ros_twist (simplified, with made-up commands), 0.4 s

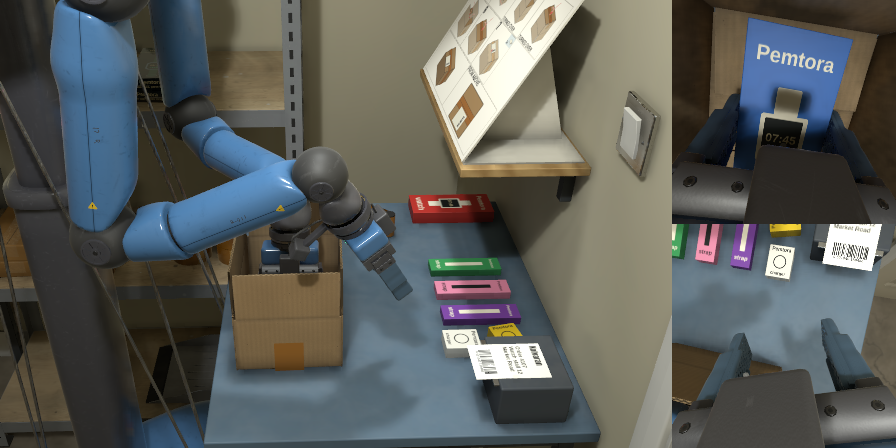R 430 -194 196, 47 17 -87, 34 -94 0, 70. L 276 -96 52, 0 -24 -97, -100 2 0, 78. Base. Camera 311 -1073 834, 4 85 -53, 100 -4 1

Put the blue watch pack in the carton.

right_twist: {linear: {x: 0.000, y: 0.000, z: 0.000}, angular: {x: 0.00, y: 0.00, z: 0.00}}
right_gripper: {position: 0.070}
left_twist: {linear: {x: 0.001, y: -0.001, z: -0.041}, angular: {x: 0.00, y: 0.00, z: 0.00}}
left_gripper: {position: 0.068}
cmd_vel: {linear: {x: 0.000, y: 0.000}, angular: {z: 0.000}}
